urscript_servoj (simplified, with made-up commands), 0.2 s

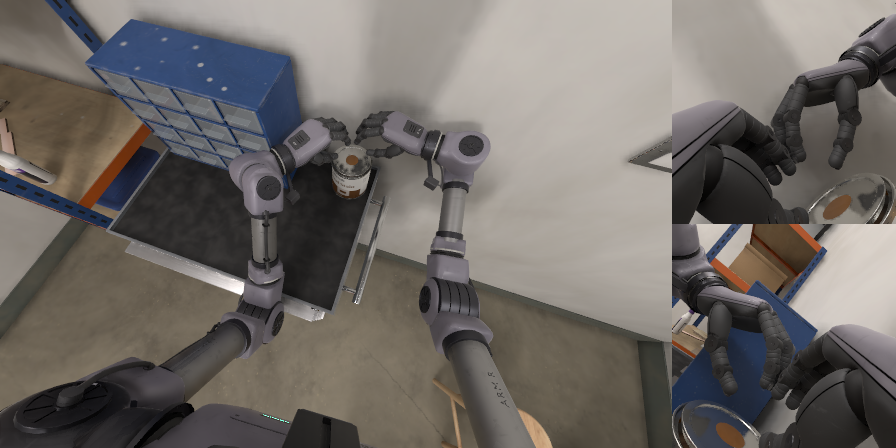R joints 41 -4 61 -104 79 104, 610 34 1128, 13 69 -71, 14 70 71, 30, tips 15 25 124, 22 69 126, 5 69 125, -13 70 122, -33 70 110. L joints 17 -7 120 39 -67 -31, 588 96 1125, 55 -45 -71, -55 45 -71, 29, tips 15 -25 124, 22 -69 125, 5 -70 125, -13 -70 122, -33 -71 110. Torso joints 512. Base. Camera 214 13 1599, 35 9 -93, 24 -97 0
right: servoj([0.7223, -0.0686, 1.0588, -1.8128, 1.3817, 1.8169])
right: rq_move(176)
right: set_thumb([0.015, 0.025, 0.124])
right: set_index([0.022, 0.069, 0.126])
right: set_middle([0.005, 0.069, 0.125])
right: set_ring([-0.013, 0.070, 0.122])
right: set_little([-0.033, 0.070, 0.110])
left: servoj([0.3017, -0.1204, 2.0900, 0.6767, -1.1763, -0.5401])
left: rq_move(177)
left: set_thumb([0.015, -0.025, 0.124])
left: set_index([0.022, -0.069, 0.125])
left: set_middle([0.005, -0.070, 0.125])
left: set_ring([-0.013, -0.070, 0.122])
left: set_little([-0.033, -0.071, 0.110])
set_torso([0.512])
set_base([0.000, 0.000, 0.0000])

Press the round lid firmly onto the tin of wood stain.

right: servoj([0.7181, -0.0712, 1.0624, -1.8142, 1.3815, 1.8169])
right: rq_move(177)
right: set_thumb([0.016, 0.025, 0.124])
right: set_index([0.022, 0.070, 0.126])
right: set_middle([0.005, 0.070, 0.125])
left: servoj([0.3014, -0.1255, 2.0895, 0.6729, -1.1770, -0.5427])
left: rq_move(175)
left: set_thumb([0.015, -0.024, 0.124])
left: set_index([0.022, -0.070, 0.125])
